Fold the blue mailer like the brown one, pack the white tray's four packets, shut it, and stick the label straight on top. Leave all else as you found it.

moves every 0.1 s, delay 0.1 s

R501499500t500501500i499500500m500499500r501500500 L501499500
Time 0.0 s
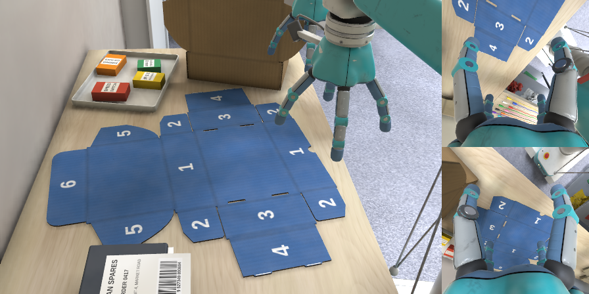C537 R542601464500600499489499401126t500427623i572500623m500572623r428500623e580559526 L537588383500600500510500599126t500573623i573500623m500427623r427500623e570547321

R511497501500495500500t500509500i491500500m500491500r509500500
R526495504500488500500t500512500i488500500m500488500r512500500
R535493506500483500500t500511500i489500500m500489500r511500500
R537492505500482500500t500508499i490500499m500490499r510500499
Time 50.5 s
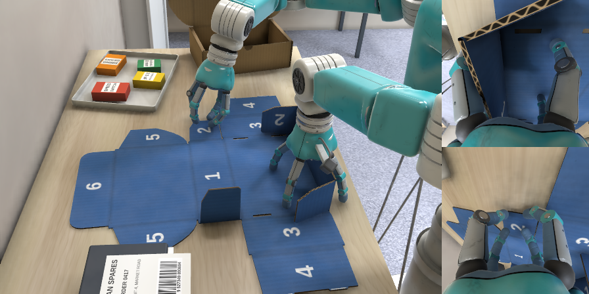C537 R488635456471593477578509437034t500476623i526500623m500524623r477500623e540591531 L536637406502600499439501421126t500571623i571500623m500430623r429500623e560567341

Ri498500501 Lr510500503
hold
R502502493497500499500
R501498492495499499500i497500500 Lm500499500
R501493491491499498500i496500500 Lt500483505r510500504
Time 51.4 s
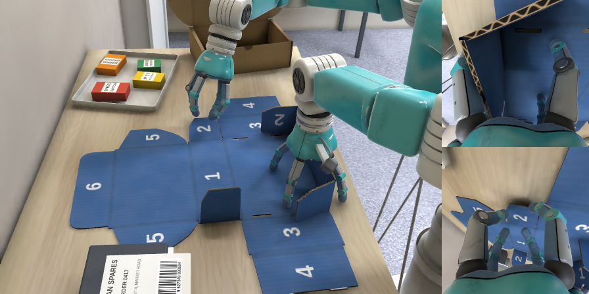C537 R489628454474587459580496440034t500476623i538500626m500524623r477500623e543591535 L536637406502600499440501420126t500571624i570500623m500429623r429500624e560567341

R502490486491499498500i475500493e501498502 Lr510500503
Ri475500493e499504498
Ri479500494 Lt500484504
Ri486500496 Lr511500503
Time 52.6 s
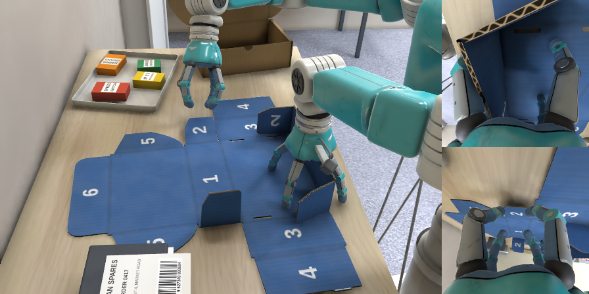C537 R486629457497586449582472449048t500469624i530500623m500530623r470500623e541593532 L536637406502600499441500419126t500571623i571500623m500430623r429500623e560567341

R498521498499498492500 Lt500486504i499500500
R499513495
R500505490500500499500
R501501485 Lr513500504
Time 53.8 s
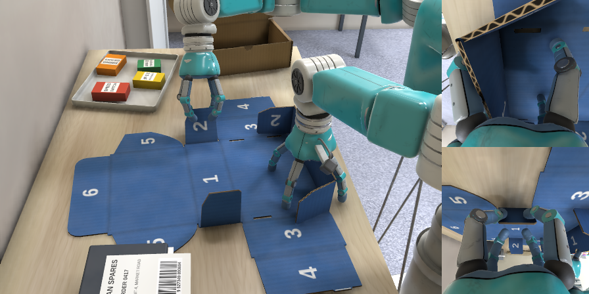C537 R489625442503590457581472448028t500478621i521500621m500519620r481500620e533590519 L536637406502600499441500419126t500571623i570500622m500430623r429500623e560567341

R503495466506500501500t500510495i484500492m500486492r514500493e489492471
R504504466505500501500t500507497i489500495m500491496r509500496e491498471
R503511469503501500500t500490506i510500506m500514506r486500507e494503475
R501511481501501500500i515500508m500518508r482500508
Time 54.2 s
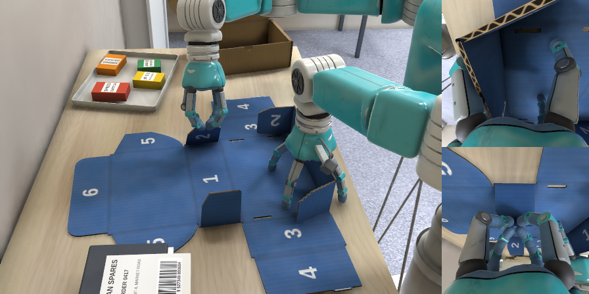C537 R491626428502594465581478446011t500487618i513500617m500511618r489500618e529588506 L536637406502600499441501419126t500571623i571500623m500430623r429500623e560567341

Ri517500508m500519507r482500507
R499502500i513500504m500507502r494500502
R499502501m500499500r501500500 Lr514500504
R498500500i504500501r503500499 L499500500500500500500r514500504
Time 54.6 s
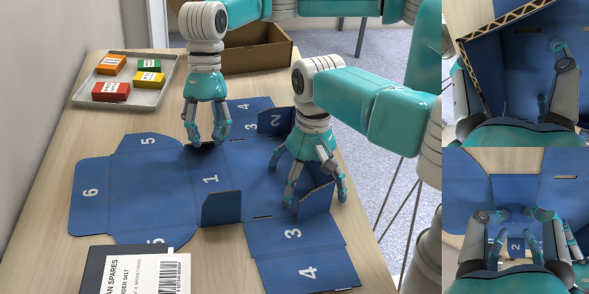C537 R491627426502594465581478445036t500477623i529500625m500526624r474500624e529588505 L536637406502600499441501419126t500571623i571500623m500430623r429500623e560567341

R498499500i501500500 Lr515500505
Ri499500500 Lr510500503
Ri497500500 Lt500503499r505500502
Ri496500499 Lt500505498r503500501
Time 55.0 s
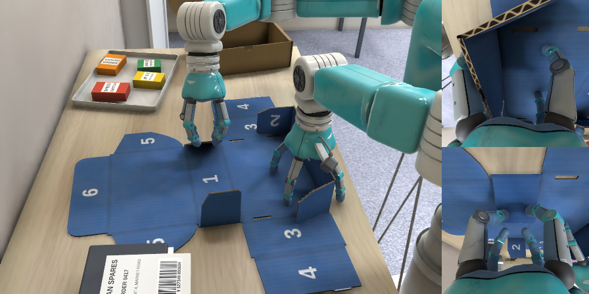C537 R491627426502593465581478445034t500476623i530500625m500524623r476500623e529588505 L535637406499600499441498419118t500561626i571500623m500430623r437500626e560566341

Ri495500499 Lt500507498r501500500
R502508495i494500498 L504508500502502494500t500507498r499500500
R505520487i495500498 L506516501504504489500t500506499r498500500
R505521487i495500498 L506519501504505489500t500504499r498500500
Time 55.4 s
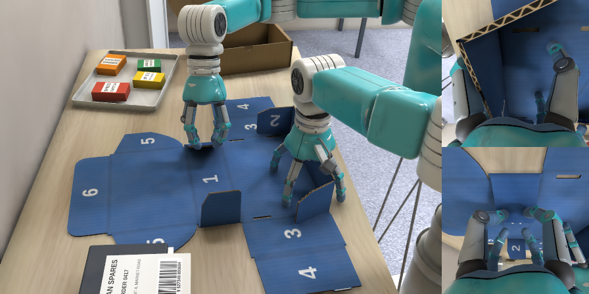C537 R492631423502594465581478445034t500476623i525500624m500524623r476500623e529590503 L536637406504600502440504420126t500571623i571500623m500430623r434500625e560568340

R501511494 L504520498r499500499
Lr501500500
L501519497502502492500t500496501r501500500
hold
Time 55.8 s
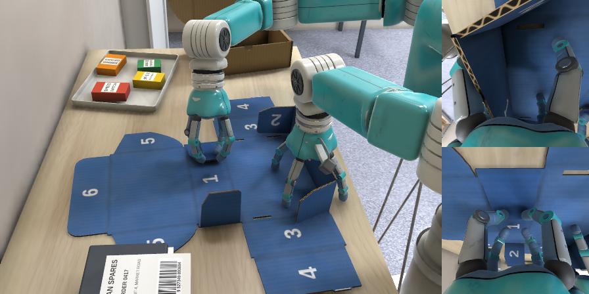C537 R493633422502594465581478445034t500476623i522500622m500524623r476500623e529592502 L537637407504600502438504421126t500574622i571500623m500430623r430500623e560568341

Ri501500501 Lt500495502r501500500
R497493503504500500500i502500501
R497481509512500499500i501500501m500499500r501500500 Lt500494503
R496480514517499496500t500502500i497500500m500496499r504500499 L501518497t500493504r500500501
R494487517516498493500t500506498i491500496m500490496r510500496
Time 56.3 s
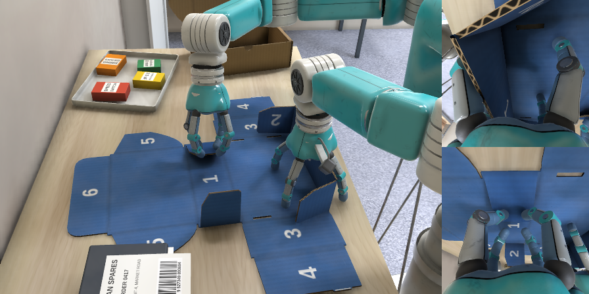C537 R492628425503597475581483443034t500476623i523500623m500523623r476500623e528586498 L537637407504600501438503421126t500574621i571500623m500430623r430500623e560568341

R493495519514498489500t500511496i484500493m500484493r516500493 Lt500492504
R492499520512499486500t500511495i485500493m500484493r515500493 Lt500492503
R492502520512499484500m500490496r510500496 Lt500491503
R491504521511499484500t500503499i493500497r505500498 Lr499500500
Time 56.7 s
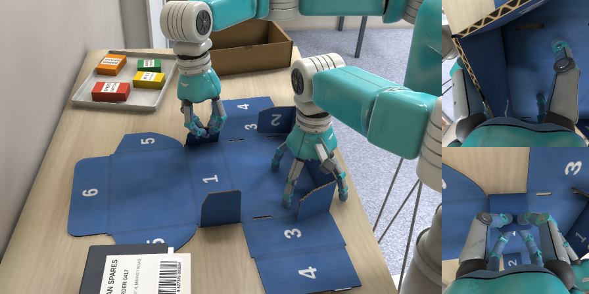C537 R490626435524597498579480442009t500488618i511500618m500510618r490500617e527582488 L537637407504600501438503422126t500573623i571500623m500430623r430500624e560568341

R493504515508499488500r503500499 Lt500490503
R496503505
Rm500498499 Lt500489503
hold
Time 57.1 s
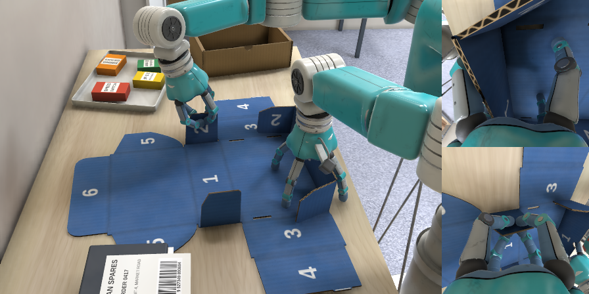C537 R490626439534594505577476441007t500489619i510500618m500508618r492500617e527581482 L537637407504600501438503422126t500573622i571500623m500430623r430500624e560568341

Lt500488504r499500500
hold
Lt500487504r498500499
hold
Lt500486504
hold
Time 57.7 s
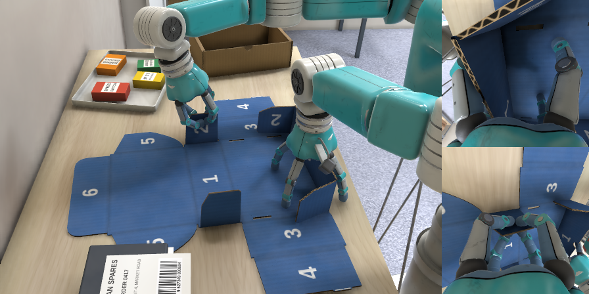C537 R490626439533594505577476441007t500489619i510500618m500509618r492500617e527581482 L537637407504600501438503422126t500573622i571500623m500430623r430500623e560568341

Lt500485504
R500501500500500504500
R506499500499500511500 Lt500485505
R511497502497500515500i496499498 Lt500484505
R514497502497500517500m500497498e503496543
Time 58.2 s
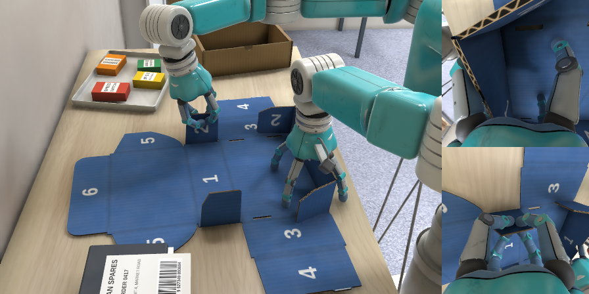C537 R491626439523597504579484441007t500489619i510500618m500508618r491500617e527581493 L537637406504600500438503422126t500573622i571500623m500430623r429500623e560567341

R515498502497500517500
R517500502497500516500 Lt500483504
R517501502497500516500m500497499 Lt500483505
R516502501497500517500
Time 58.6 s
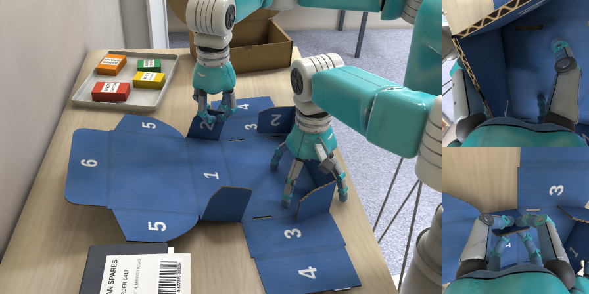C537 R497625440497600500581503441007t500489619i509500618m500508618r491500618e529580507 L537637406504600500438502422126t500572622i571500623m500430623r428500623e560567341

R514503501497500517500 Lt500482505r500500501
R513504502497500517500t500503499i494500498m500495498r505500498
R512506502497500517500 Lr501500501
R511507502497499516500t500495505i508500506m500507506r493500506 Lt500482505
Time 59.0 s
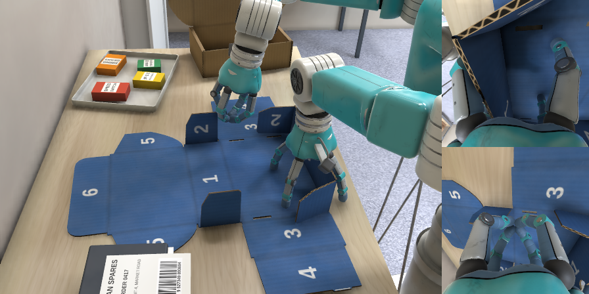C537 R503626441470595496578522441004t500490618i507500617m500507618r492500617e532581515 L537637406504600500438502422126t500572623i571500623m500430623r428500623e560567341

R505505501498499510500t500496505i505500506m500505506r494500506
Rt500498504m500503505r496500505 Lt500481505
R498501499t500503501i498500502m500497501r501500502 Lr502500500
Rt500505500i495500500m500494500r504500500
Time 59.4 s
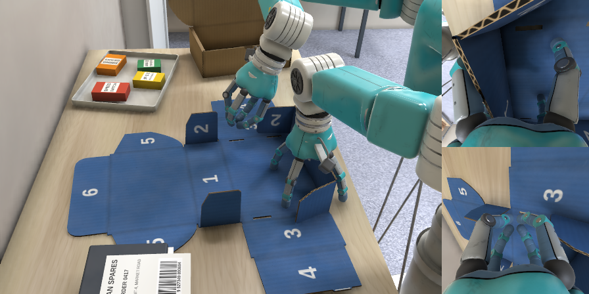C537 R506628442459591494575530441011t500487623i512500623m500512624r487500623e532581517 L537637406504600500438502422126t500572623i571500623m500430623r428500623e560567341

R498500500500500500500t500506500i494500500m500494500r506500500 L498500500500500500500
Rt500505500i494500500m500494500r506500500
Rt500505500i494500500m500494500r505500500
Rt500505499i495500498m500496498r505500499 Lt500502499
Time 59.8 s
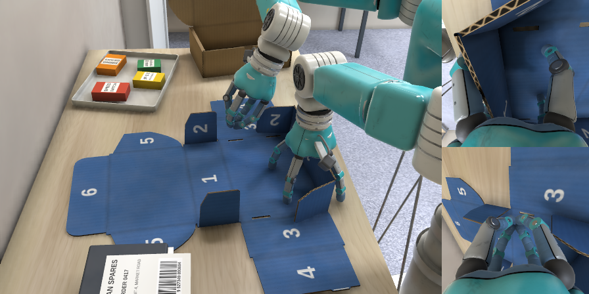C537 R505628442459591493575530441002t500492624i508500625m500508625r491500624e532581518 L535636406501600497438498422116t500559627i571500623m500430623r430500623e560566342

Rt500507496i489500494m500489494r510500495 Lt500504498r499500500
R499500500500500498500t500507496i488500493m500488493r511500494 L502503499502500497500t500509498i503500500m500497500r496500500
R498499501502500491500t500499497i497500496m500497496r502500496 L501506498503499496500t500511498
R496499501503500485500t500488500i510500499m500511499r490500499 L500508497503498495500t500512497i503500500
